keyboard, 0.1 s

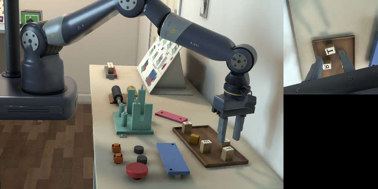R 273 417 926, 0 100 1, -90 0 -44, 43. Base. Camera 490, 2 32 95, 100 -7 0

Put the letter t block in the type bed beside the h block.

> d1 f3 s2
